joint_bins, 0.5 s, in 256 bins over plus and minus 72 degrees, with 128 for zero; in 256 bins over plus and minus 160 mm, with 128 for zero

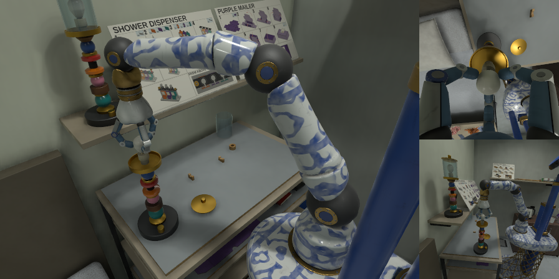R joints -15 25 22 69 -10 87 166, 495 241 333, 1 0 -100, -65 -76 -1, 39, tips 0 -28 133, 23 13 132, -24 13 132. Torso joints 551. Base. Camera -98 485 734, 65 -54 -54, -66 -75 -5

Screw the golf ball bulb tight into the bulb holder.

129 128 130 128 127 128 118 82 128 126 128 129 129 128 127 130 128 128 128 128 128
